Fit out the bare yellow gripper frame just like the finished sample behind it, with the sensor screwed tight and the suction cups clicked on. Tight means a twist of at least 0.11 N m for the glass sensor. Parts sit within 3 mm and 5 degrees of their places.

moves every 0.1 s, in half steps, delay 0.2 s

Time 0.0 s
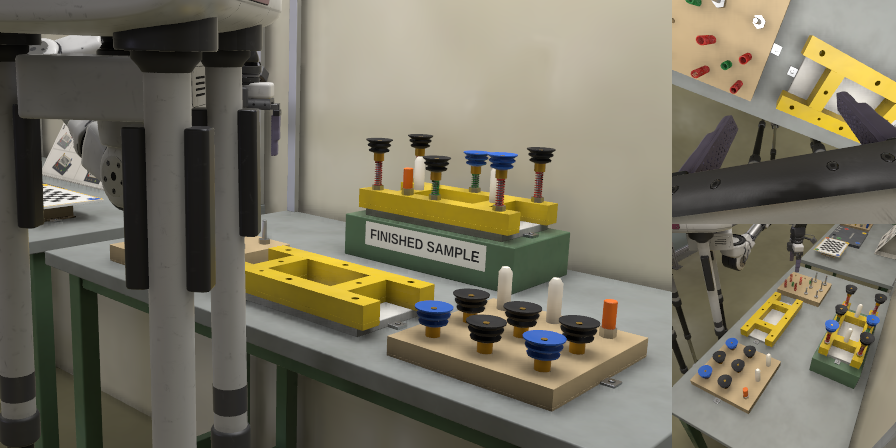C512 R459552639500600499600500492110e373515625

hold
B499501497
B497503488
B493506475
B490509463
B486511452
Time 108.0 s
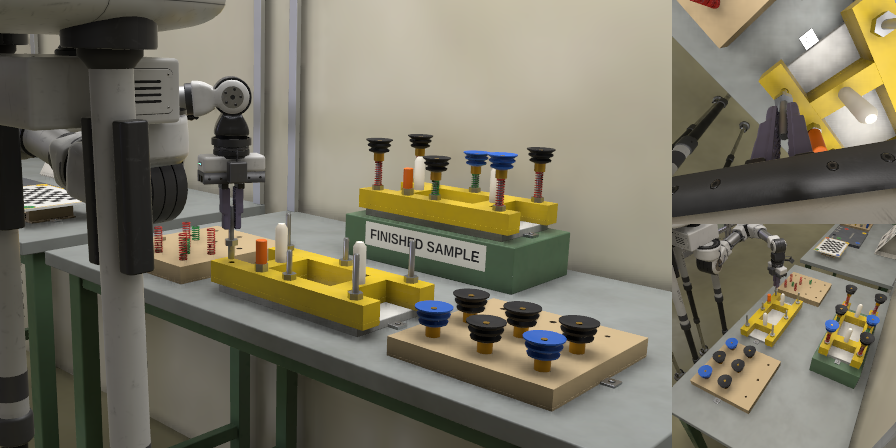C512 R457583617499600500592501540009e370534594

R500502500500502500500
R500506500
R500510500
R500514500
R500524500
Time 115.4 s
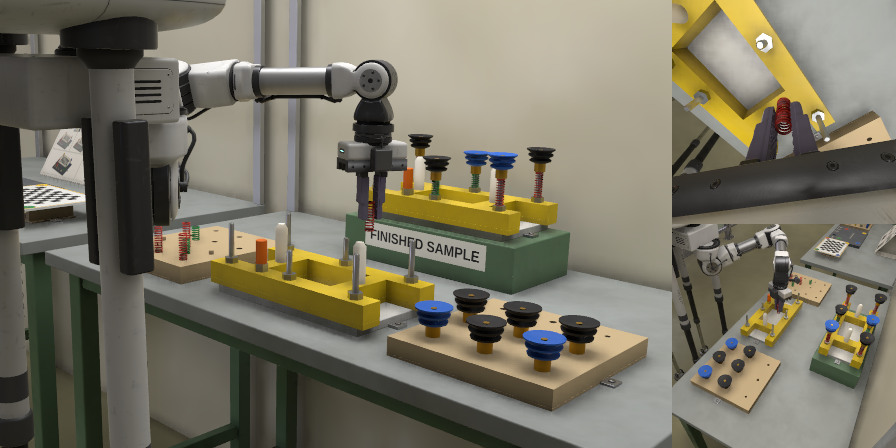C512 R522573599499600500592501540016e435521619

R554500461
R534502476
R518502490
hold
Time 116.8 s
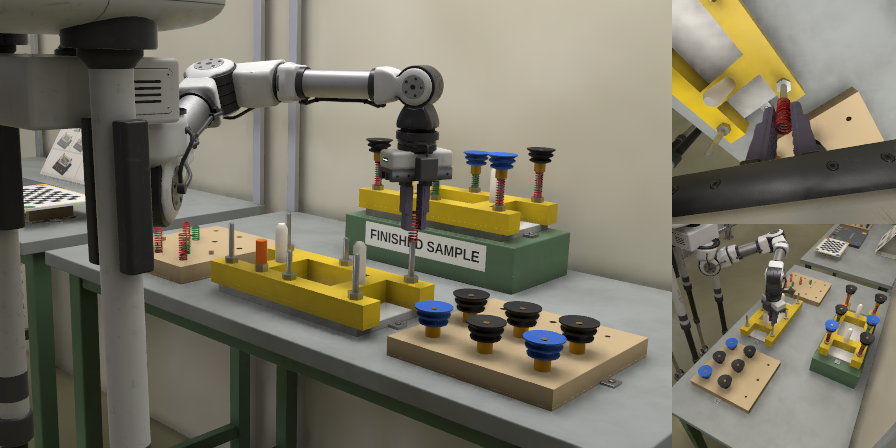C512 R535576591500600501592500540016e449521617

R500554500
R500540500
R500524500
R500514500
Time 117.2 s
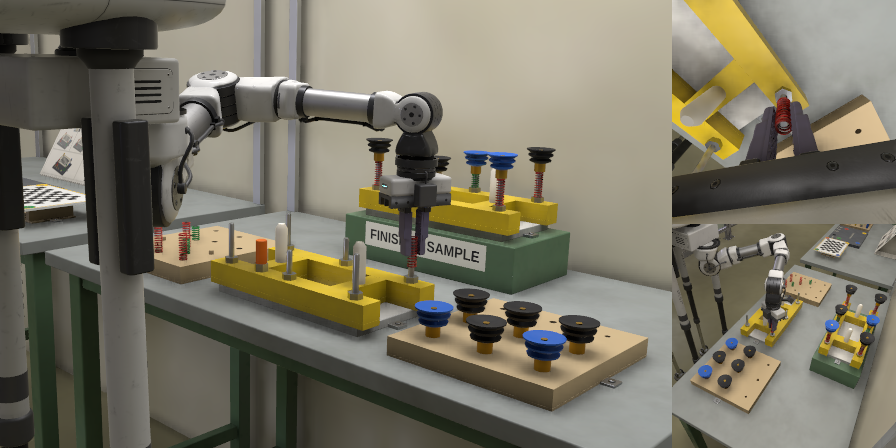C512 R535588591499600501592500540016e450526619

R500512500
R500508500
hold
hold
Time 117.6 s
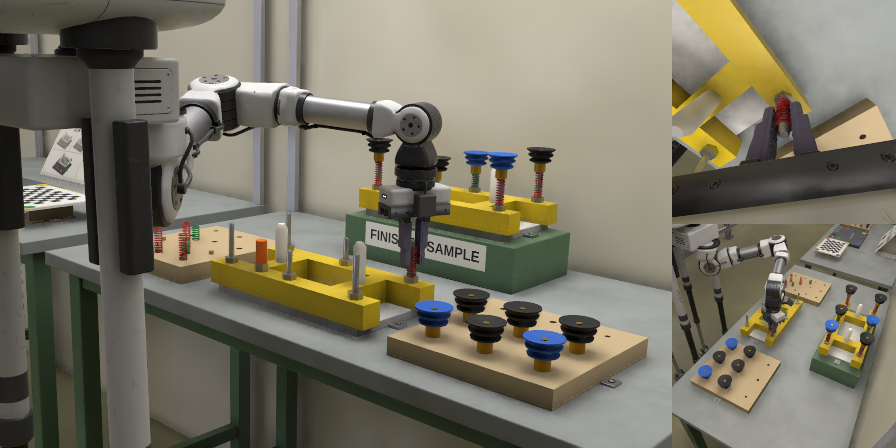C512 R535590591500600501592500540016e450527619

R500502500500500500512
hold
hold
hold
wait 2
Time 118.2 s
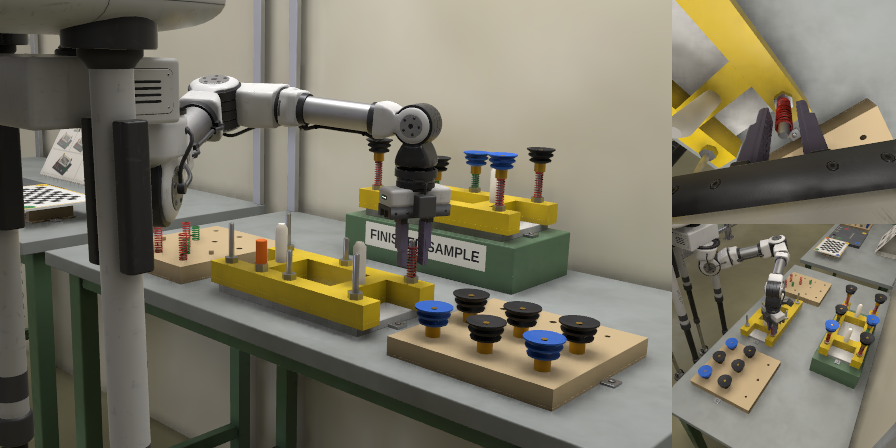C512 R535591591500600501592500540028e450528619

R500490500
R500472500
R498452501500500500504
R496440501
R477440512
R448450528
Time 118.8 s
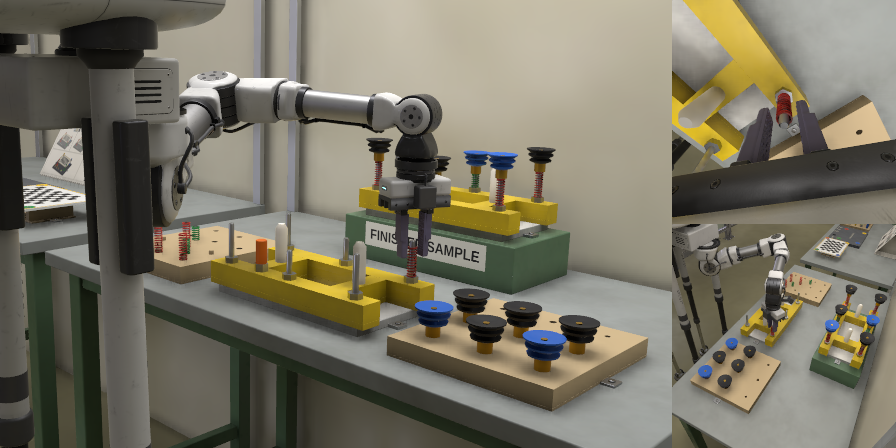C512 R535584591500600501592500540028e449524618

R419464542
R404482547
R400496548
R399504550
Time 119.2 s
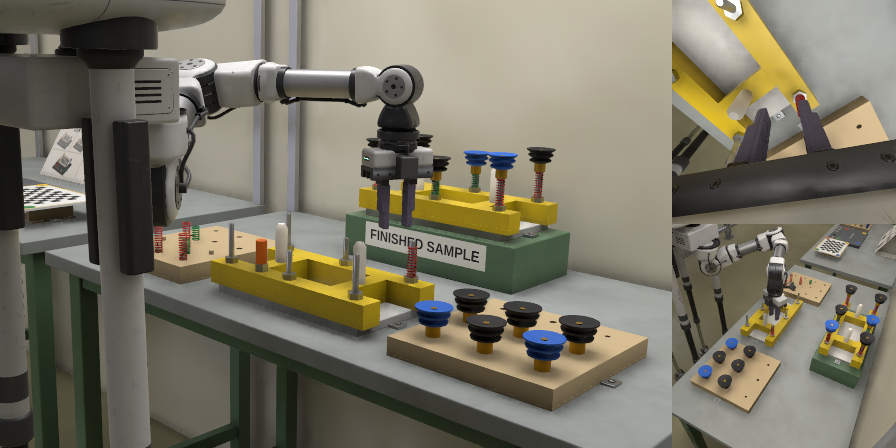C512 R525575595500600501592500540032e438521619

R399506550
R399506550
R399506550
R399508550499500503500
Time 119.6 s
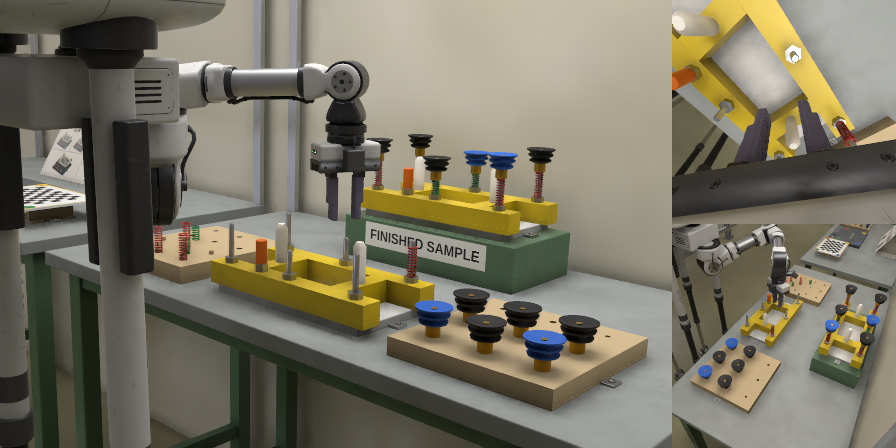C512 R504575605500600501592500540032e415524617

R399508550
R399508550
R399508550
R399508550
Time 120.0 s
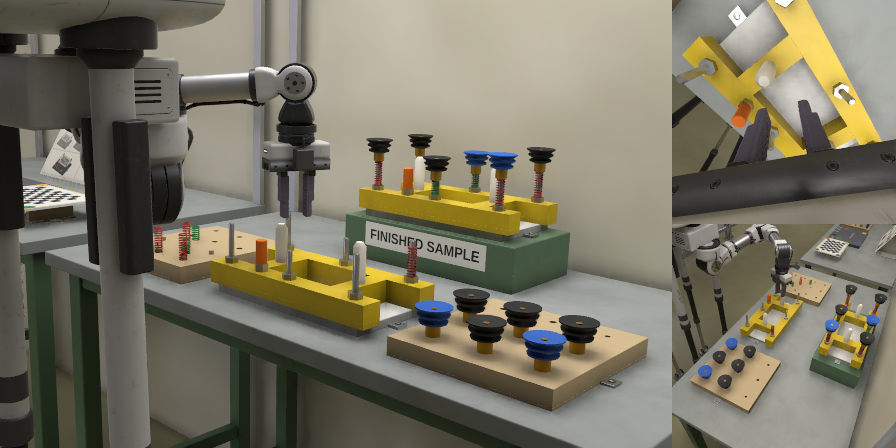C512 R482576615500600500592500540032e393529610

R399506550
R399506550e433512444
R401510550e439486438
R401514550e446486440
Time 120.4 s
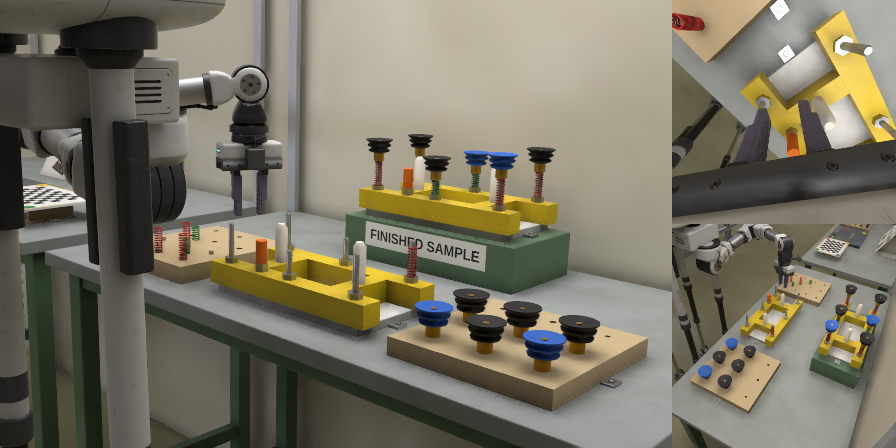C512 R458578627500600500592500540032e373535596

R406522548e454508450
R415534543e464522461
R435536532e474524473
R460534520
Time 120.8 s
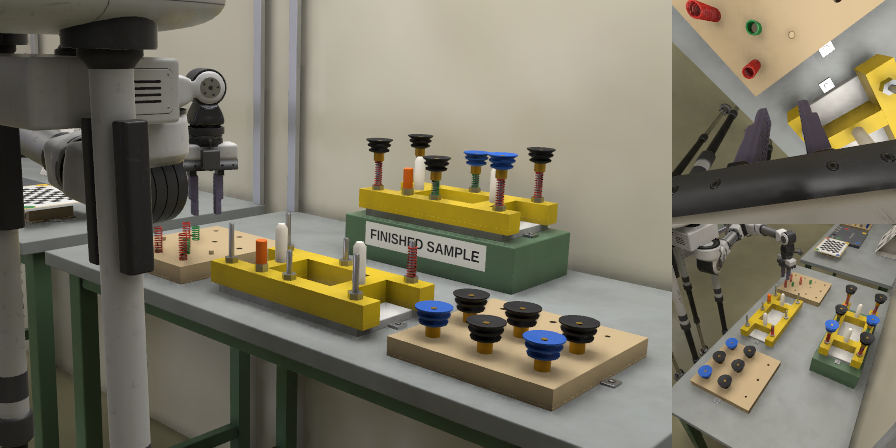C512 R438582636500600500592500540032e363536586

R484526508
hold
R500502500
hold
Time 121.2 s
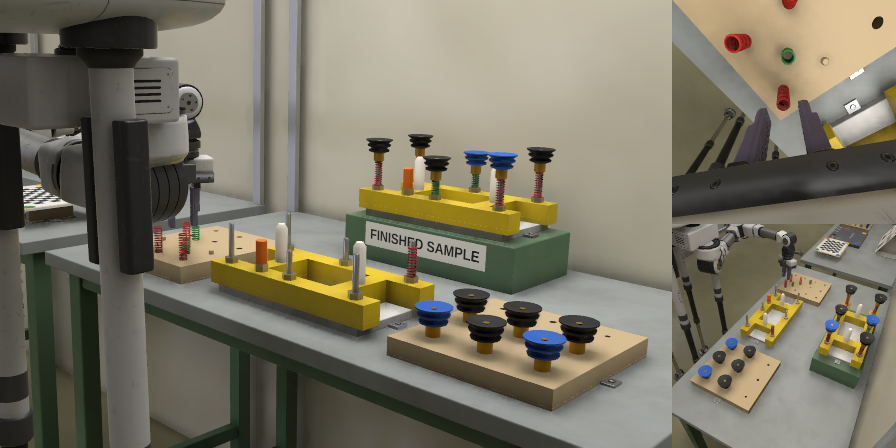C512 R431588640500600499592500540032e361539583

hold
R500510500
R500524500
R500538500
R501542502
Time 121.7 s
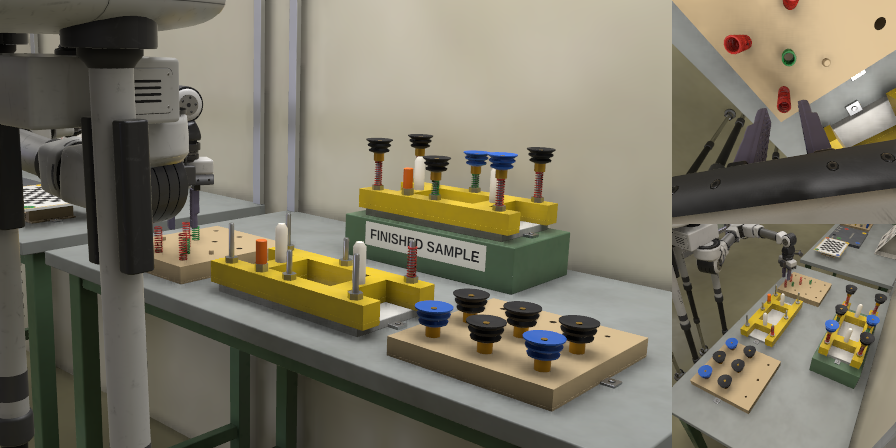C512 R431589640500600500592500540032e361539583

R500536500
R500526500
R500512500
R500504500
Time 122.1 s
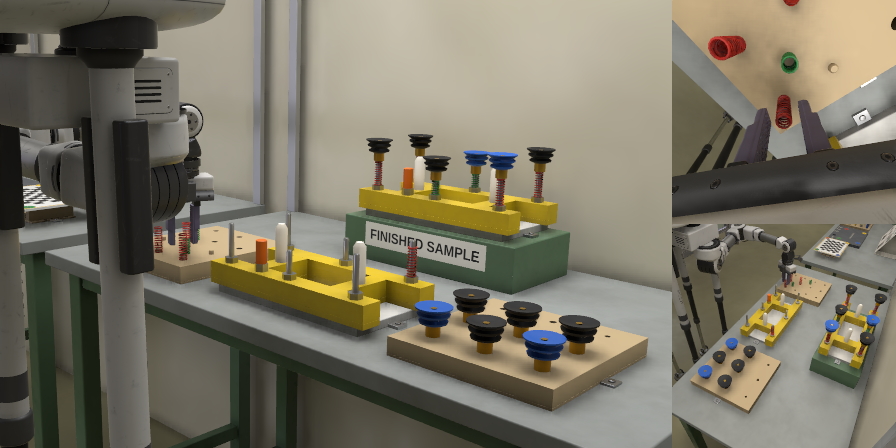C512 R431597640500600500592500540032e361543583

hold
R500500500500500500468
hold
hold
hold
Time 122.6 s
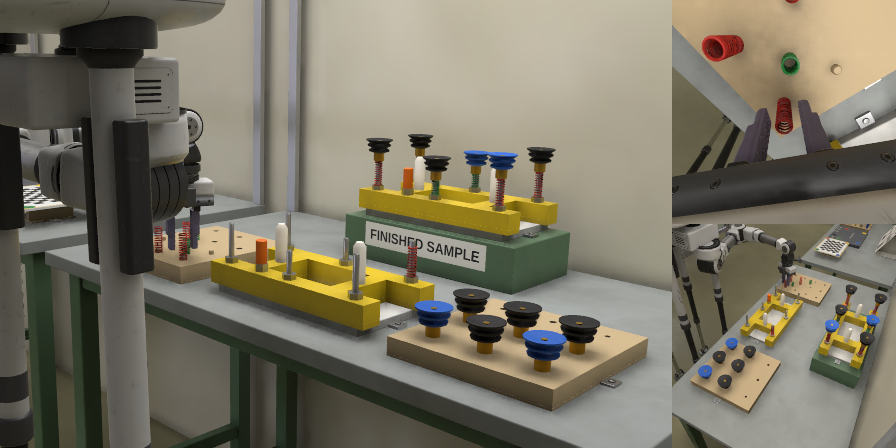C512 R431598640500600500592500540030e361544583

hold
hold
R500488500
R502468499
R508440493
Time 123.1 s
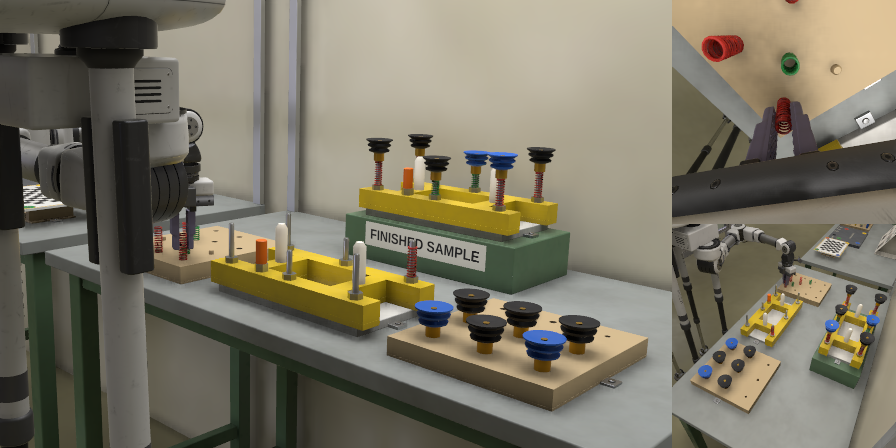C512 R431598640500600500592500540016e361544584

R518416484
R532408468
R548416453
R564436439
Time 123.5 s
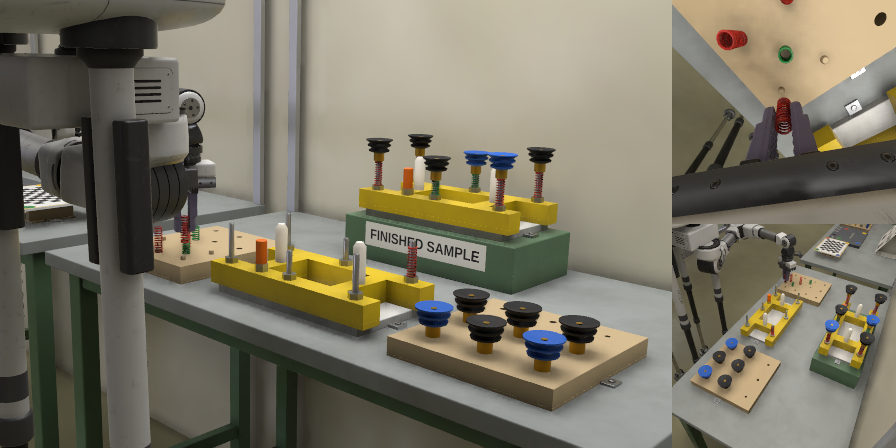C512 R432587638500600500592500540016e361538584

R574460429
R580480423
R581492421
R581498421
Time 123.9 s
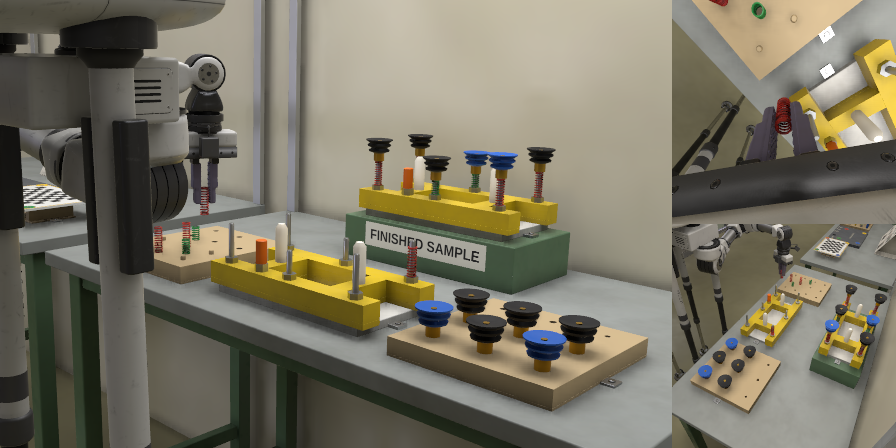C512 R445573627499600500592501540016e366529587

R581498421e550468536
R583498420e557464538
R583498420e566462539
R584500422e576484553
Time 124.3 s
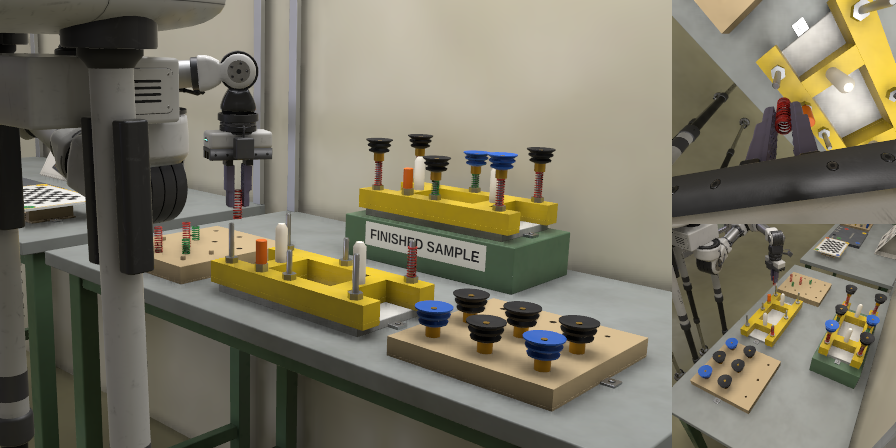C512 R464572609499600500592501540016e378520596

R584500422e587498560
R584498422e599494556
R583498420e609498555
R583498420e618502550
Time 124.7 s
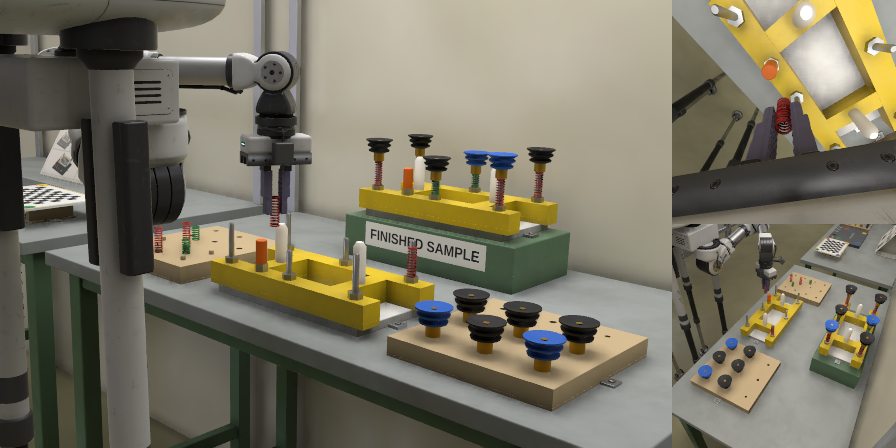C512 R482571592499600500592501540016e396517607

R583502420e626512545
R579504426e623500527
R574506429e618508520
R559508443499500498500e599518514
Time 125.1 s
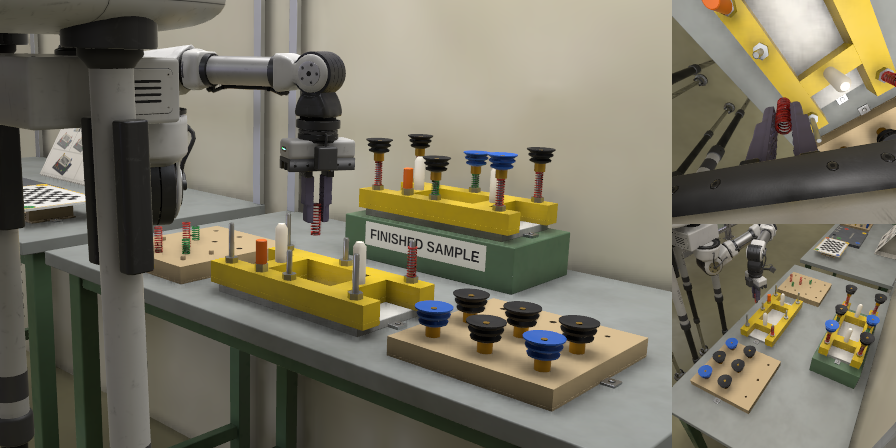C512 R499571576499600500592501540016e422517616

R541510459e570518508
R525508479
R510502491
hold
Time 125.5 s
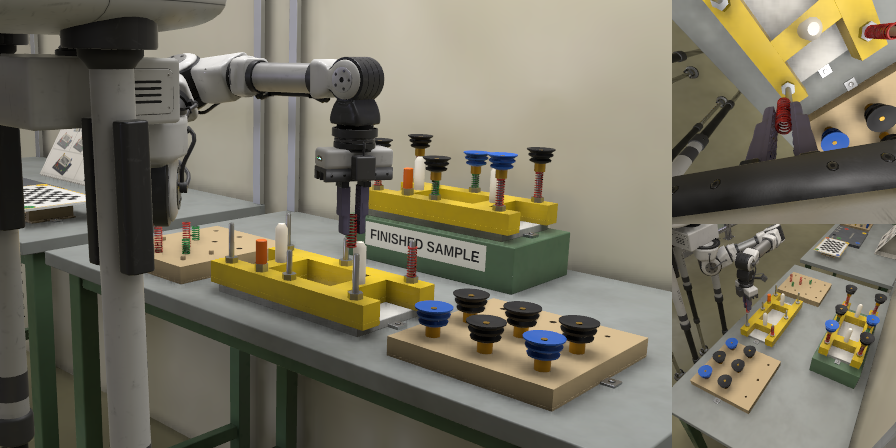C512 R510573566499600500592501540016e436519618

hold
hold
R500504500
R500508500
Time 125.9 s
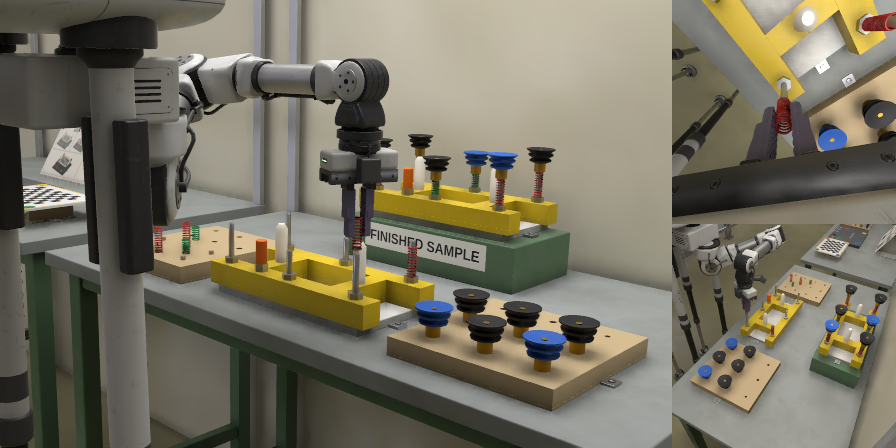C512 R511573565499600500592500540016e438519618

R500512500
R500516500
R500532500
R500548500
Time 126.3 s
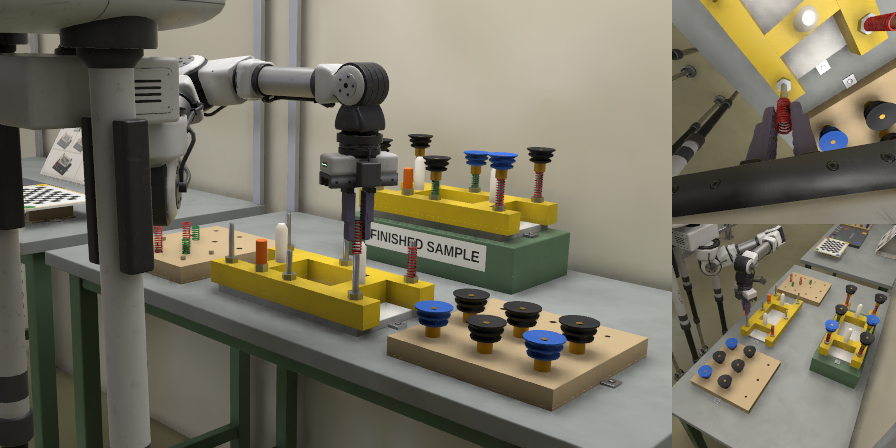C512 R511575565499600500592500540016e438520618

R501556502
R500554500
R500538500
R500522500
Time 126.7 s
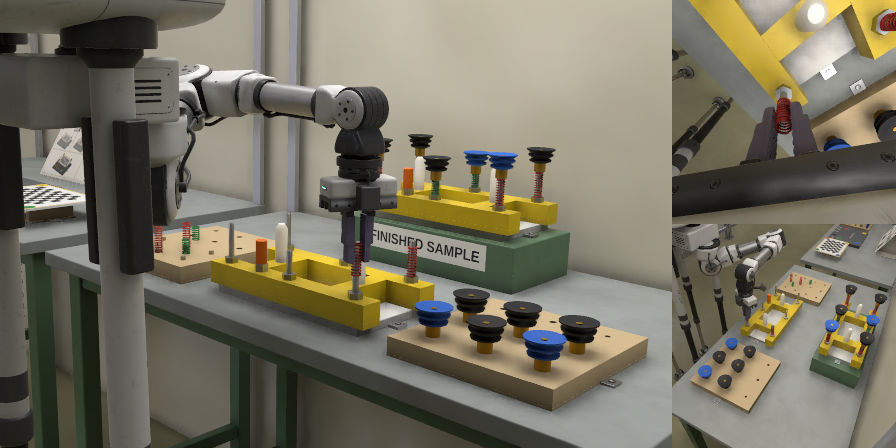C512 R511585565499600500592501540016e439524619

R498514501
R500512500
R500508500
hold
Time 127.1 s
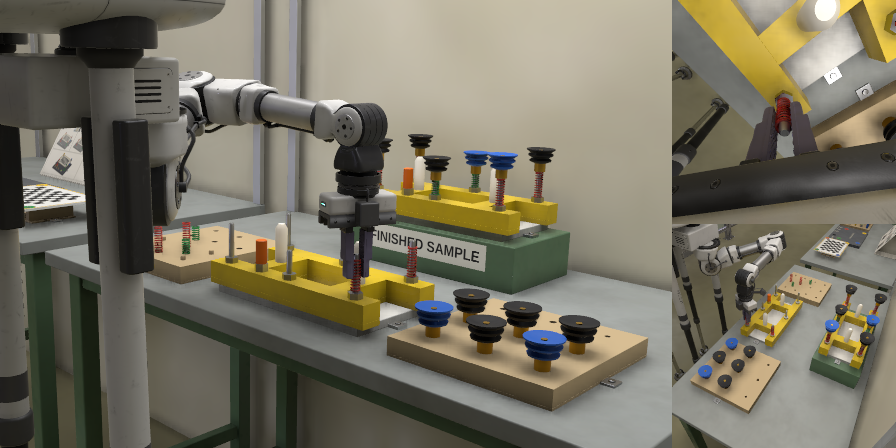C512 R511590565499600500592500540016e440526620

hold
R500502500501500502512
hold
hold
hold
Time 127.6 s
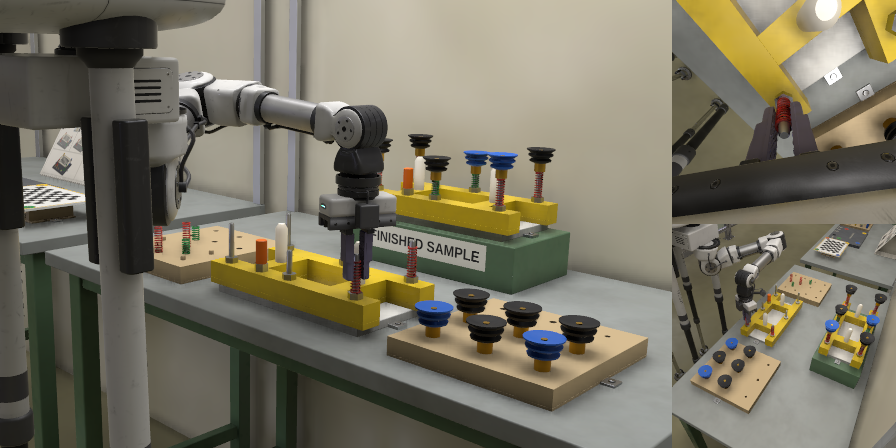C512 R511590565499600500592501540016e440526620

hold
hold
R500490500
R500472500
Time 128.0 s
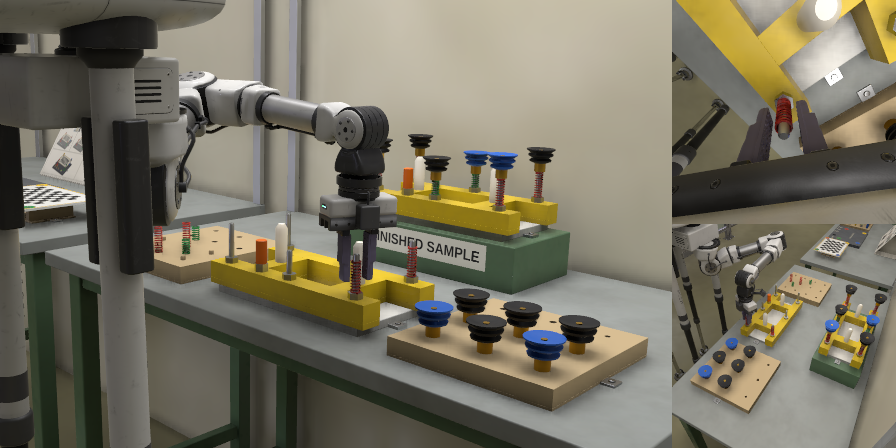C512 R511591565499600501592501540028e440526620

R499454503500500500504
R497442503
R485442518
R463448542
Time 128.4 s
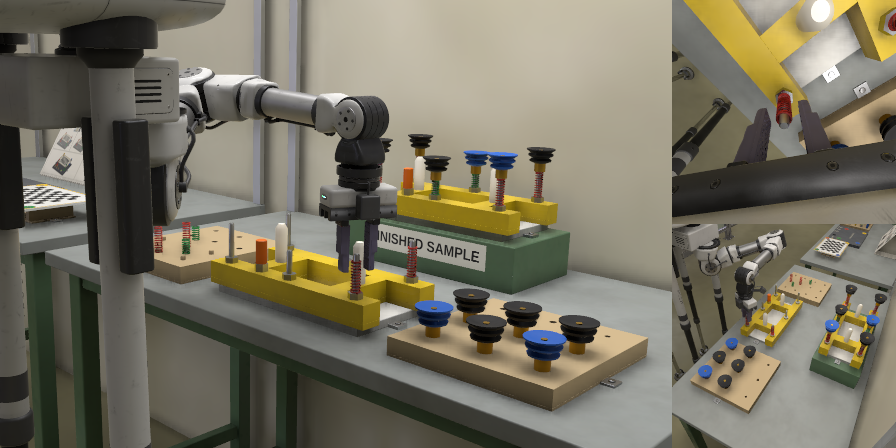C512 R511585565499600501592501540032e439524620

R445462562
R432478575
R427494579500500500500
R426502581
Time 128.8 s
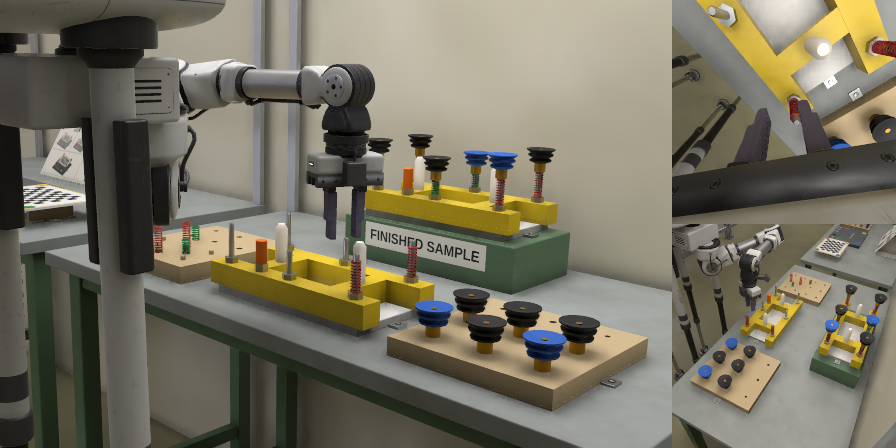C512 R504575573499600500592501540032e427522619

R428508581
R428508581e396520465
R428508581e396502454
R426508581e408506452
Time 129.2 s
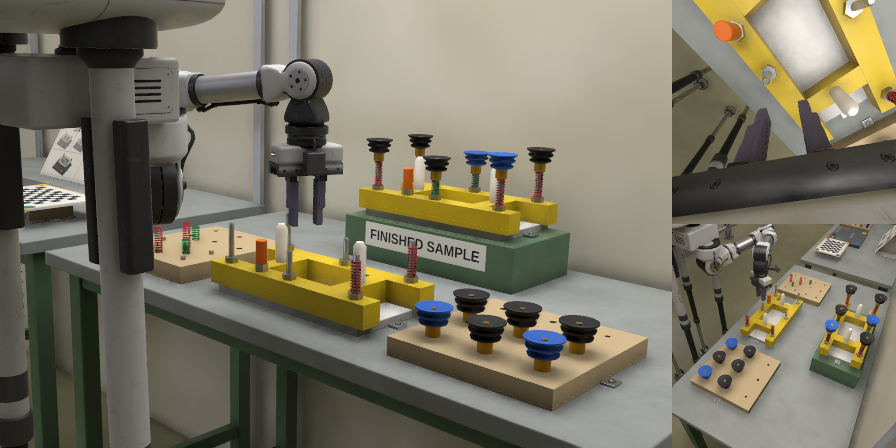C512 R487575591500600500592500539032e398531613

R426508583e419504451
R428508583e428492448
R428506581e438500453
R428508581e447516461
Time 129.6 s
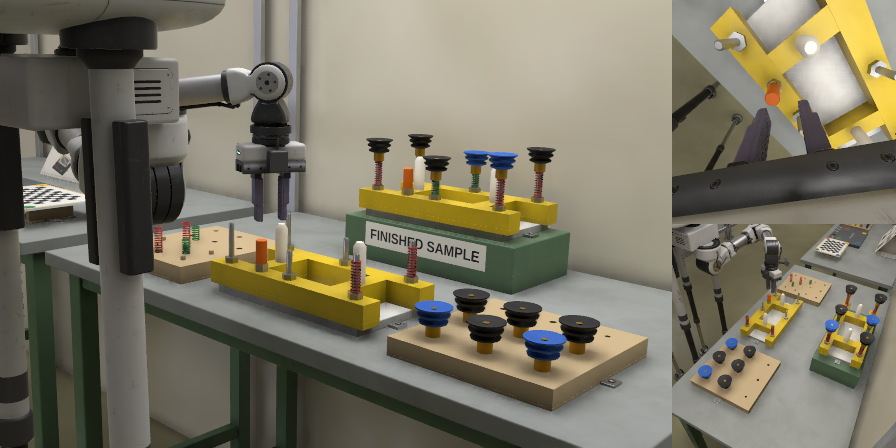C512 R473576606500600500592501539032e384532605

R428508583500500500500e457518466
R426508583e464490461
R426508581e469484464
R425508579
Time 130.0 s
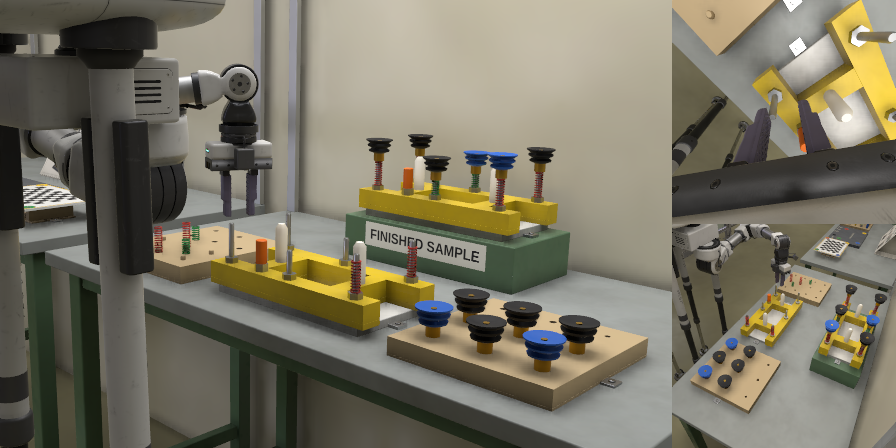C512 R456578625500600499592500539032e371533594

R430516580
R431528578
R437542569
R449554557
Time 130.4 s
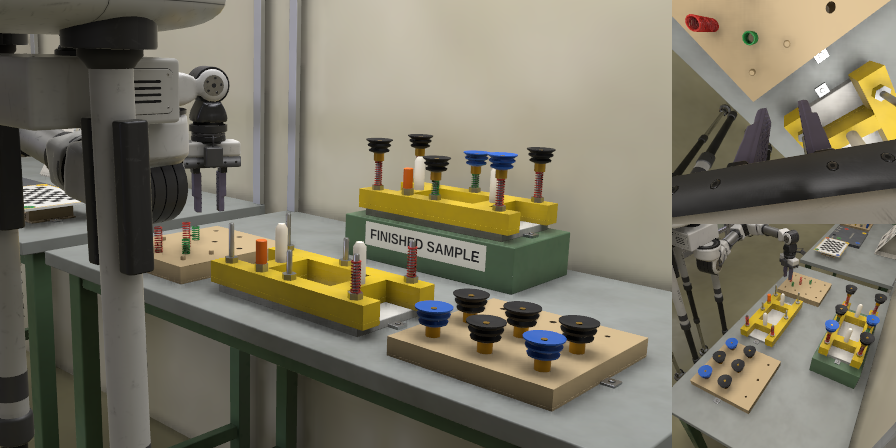C512 R442580639500600499592500539032e367534590

R467554540
R484546522
R494528508
R499514503
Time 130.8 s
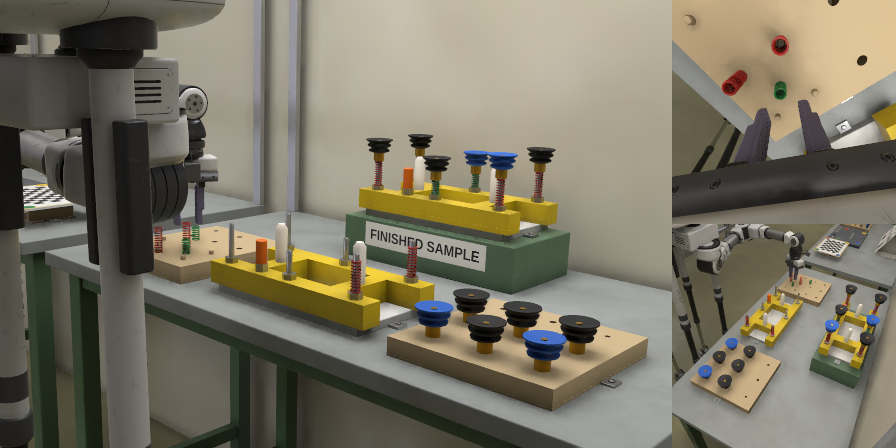C512 R431590651500600499592500539032e366540590

R500502500
hold
hold
R501516497
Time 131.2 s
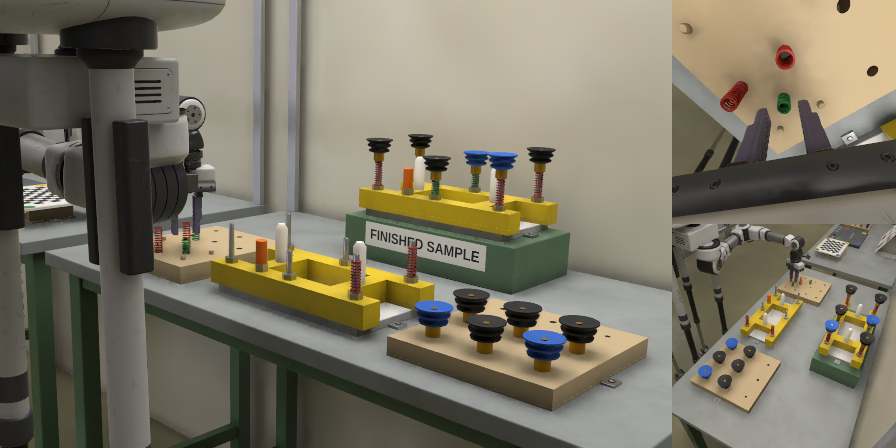C512 R430594652500600500592500539032e365542590

R501532497
R499538498
R500532500
R500520500
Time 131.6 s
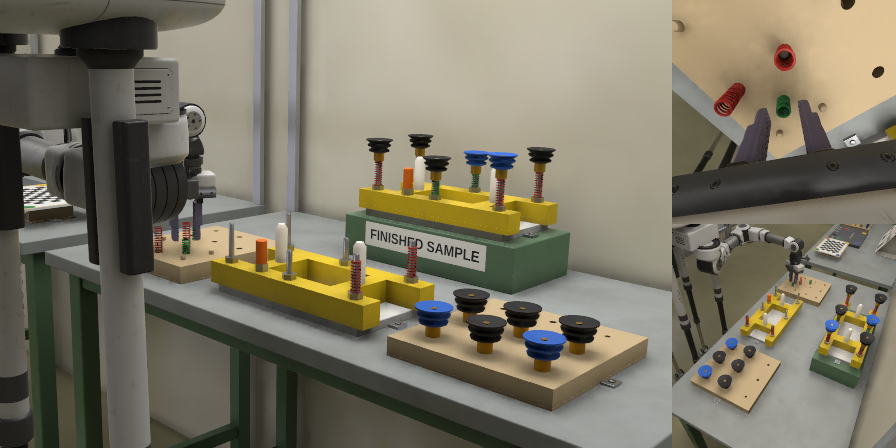C512 R430598652500600500592500539032e365543590

hold
hold
R500498500500500500468
hold
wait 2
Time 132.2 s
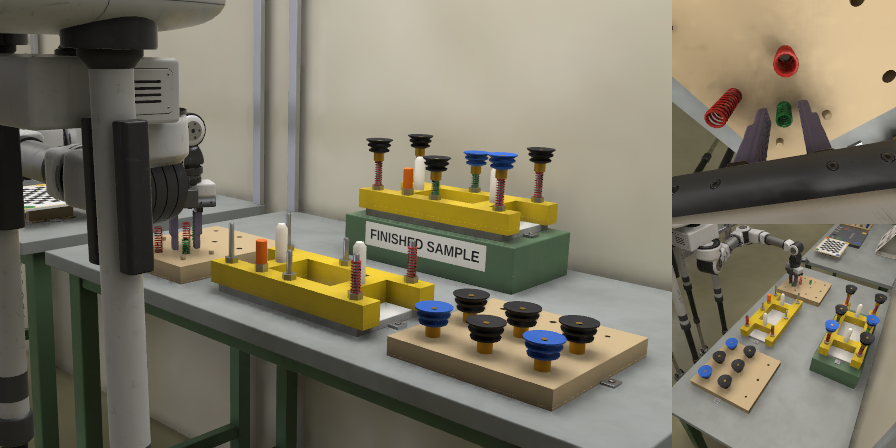C512 R430601652500600500592500539032e365545590

hold
hold
R500498500
R502480499
